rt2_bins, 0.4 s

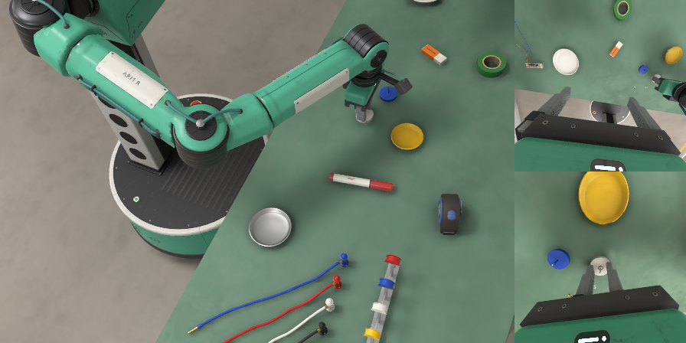R 650 -9 22, 0 0 -100, -1 -100 0, 24. L 644 259 263, 0 0 -100, 0 -100 0, 110. Camera 948 -780 1149, -34 40 -85, 88 44 -15

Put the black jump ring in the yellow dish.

0 128 128 130 128 128 128 198 128 128 128 128 128 128 0
